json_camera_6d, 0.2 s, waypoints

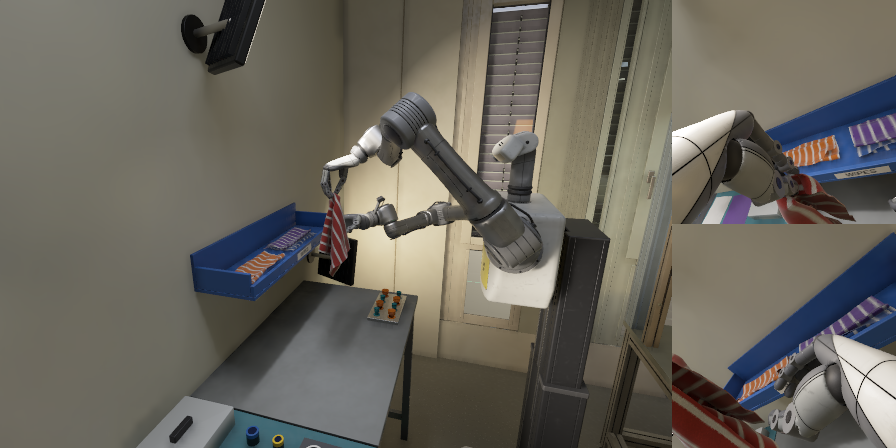R 18 25 1406, -45 45 -77, -89 -11 45, 25, tips 15 30 134, 25 71 136, 6 71 136, -11 71 131. L -17 -104 1270, -19 95 25, 98 16 15, 0, tips 16 -38 136, 26 -52 135, 6 -54 137, -11 -51 131. Base. Camera 831, -1 -96 -28
{"right": {"position": [0.018, 0.025, 1.406], "rotation": [-0.115, -0.887, -0.446, -0.887, -0.111, 0.448], "gripper": 0.025, "thumb": [0.015, 0.030, 0.134], "index": [0.025, 0.071, 0.136], "middle": [0.006, 0.071, 0.136], "ring": [-0.011, 0.071, 0.131]}, "left": {"position": [-0.017, -0.104, 1.270], "rotation": [-0.107, -0.273, 0.956, 0.975, 0.159, 0.154], "gripper": 0.000, "thumb": [0.016, -0.038, 0.136], "index": [0.026, -0.052, 0.135], "middle": [0.006, -0.054, 0.137], "ring": [-0.011, -0.051, 0.131]}, "base": [0.000, 0.000, 0.000]}

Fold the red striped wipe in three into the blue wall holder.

{"right": {"position": [0.012, -0.001, 1.397], "rotation": [-0.095, -0.895, -0.437, -0.903, -0.107, 0.417], "gripper": 0.025, "thumb": [0.015, 0.030, 0.134], "index": [0.025, 0.071, 0.136], "middle": [0.006, 0.071, 0.135], "ring": [-0.012, 0.071, 0.131]}, "left": {"position": [-0.017, -0.135, 1.262], "rotation": [-0.107, -0.272, 0.956, 0.975, 0.160, 0.154], "gripper": 0.000, "thumb": [0.019, -0.065, 0.126], "index": [0.021, -0.039, 0.130], "middle": [0.006, -0.045, 0.132], "ring": [-0.011, -0.051, 0.131]}, "base": [0.000, 0.000, 0.000]}
